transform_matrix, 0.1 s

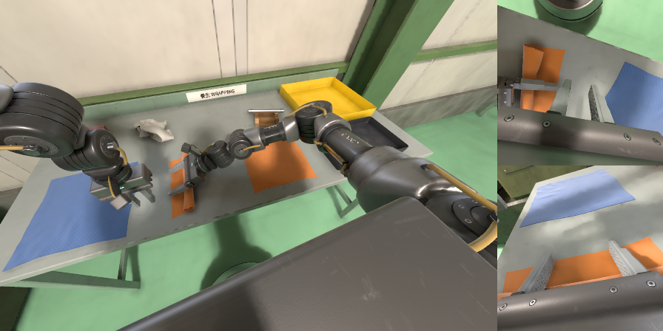R 527 107 16, 10 90 -42, 99 -10 1, 90. L 429 170 91, 0 -1 -100, 0 100 -1, 30. Base. Head -22 52. Camera 119 -27 524, 57 -23 -79, -37 -93 0
right matrix: 0.038 0.995 0.096 0.527 0.420 -0.103 0.901 0.107 0.907 0.006 -0.422 0.016; gripper: 0.090
left matrix: -1.000 0.001 -0.002 0.429 0.001 1.000 -0.006 0.170 0.002 -0.006 -1.000 0.091; gripper: 0.030
base: 0.000 0.000 0.000
head: -0.380 0.904

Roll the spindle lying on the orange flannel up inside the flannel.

right matrix: 0.043 0.995 0.094 0.527 0.418 -0.104 0.903 0.105 0.907 0.001 -0.420 0.012
left matrix: -1.000 0.001 -0.002 0.430 0.001 1.000 -0.005 0.170 0.002 -0.005 -1.000 0.091
